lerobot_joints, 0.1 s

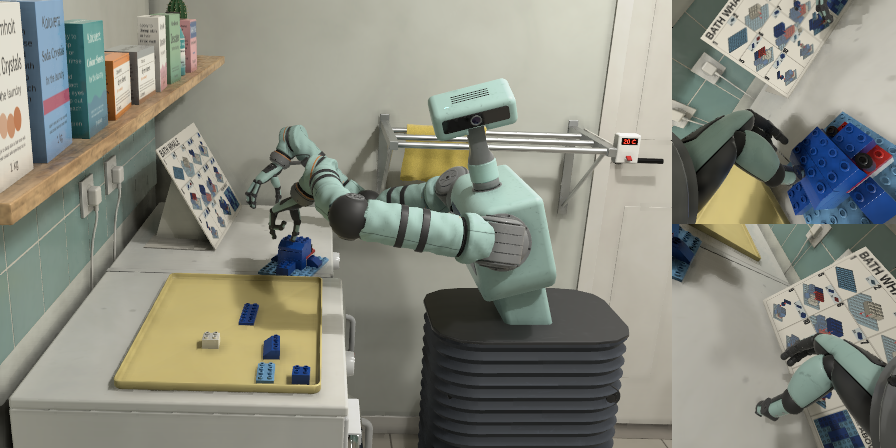R joints 65 48 17 72 99 -129 16, 638 -414 928, 0 0 -100, 86 51 0, 64, tips 13 1 104, 18 78 105, 3 78 105. L joints 113 29 -71 88 92 -92 94, 571 -96 934, 0 0 -100, -94 34 -1, 23, tips 12 -15 104, 13 -64 105, 5 -36 62. Torso joints 126. Base. Camera 497 1695 1527, -3 -95 -30, -100 2 4
{"right_j1.pos": 65.3, "right_j2.pos": 47.9, "right_j3.pos": 17.0, "right_j4.pos": 72.4, "right_j5.pos": 98.6, "right_j6.pos": -129.0, "right_j7.pos": 16.2, "right_grip.pos": 80, "right_thumb_x.pos": 13.0, "right_thumb_y.pos": 0.8, "right_thumb_z.pos": 104.1, "right_index_x.pos": 18.1, "right_index_y.pos": 77.5, "right_index_z.pos": 105.5, "right_middle_x.pos": 3.3, "right_middle_y.pos": 77.6, "right_middle_z.pos": 105.2, "left_j1.pos": 112.7, "left_j2.pos": 29.4, "left_j3.pos": -71.4, "left_j4.pos": 88.2, "left_j5.pos": 91.8, "left_j6.pos": -92.2, "left_j7.pos": 93.5, "left_grip.pos": 28, "left_thumb_x.pos": 12.4, "left_thumb_y.pos": -14.8, "left_thumb_z.pos": 103.9, "left_index_x.pos": 12.9, "left_index_y.pos": -63.9, "left_index_z.pos": 105.2, "left_middle_x.pos": 5.2, "left_middle_y.pos": -36.4, "left_middle_z.pos": 62.2, "t1.pos": 126.1, "forward.pos": 0.0, "left.pos": 0.0, "turn_left.pos": 0.0}

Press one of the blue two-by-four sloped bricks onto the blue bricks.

{"right_j1.pos": 65.7, "right_j2.pos": 47.8, "right_j3.pos": 16.9, "right_j4.pos": 71.5, "right_j5.pos": 98.0, "right_j6.pos": -128.8, "right_j7.pos": 15.6, "right_grip.pos": 80, "right_thumb_x.pos": 12.3, "right_thumb_y.pos": 0.3, "right_thumb_z.pos": 103.9, "right_index_x.pos": 18.1, "right_index_y.pos": 77.5, "right_index_z.pos": 105.5, "right_middle_x.pos": 3.3, "right_middle_y.pos": 77.4, "right_middle_z.pos": 105.2, "left_j1.pos": 111.2, "left_j2.pos": 29.0, "left_j3.pos": -72.2, "left_j4.pos": 88.3, "left_j5.pos": 89.8, "left_j6.pos": -91.0, "left_j7.pos": 93.6, "left_grip.pos": 29, "left_thumb_x.pos": 12.9, "left_thumb_y.pos": -14.2, "left_thumb_z.pos": 104.3, "left_index_x.pos": 12.9, "left_index_y.pos": -63.7, "left_index_z.pos": 105.2, "left_middle_x.pos": 4.4, "left_middle_y.pos": -36.5, "left_middle_z.pos": 62.4, "t1.pos": 125.2, "forward.pos": 0.0, "left.pos": -0.2, "turn_left.pos": 0.0}
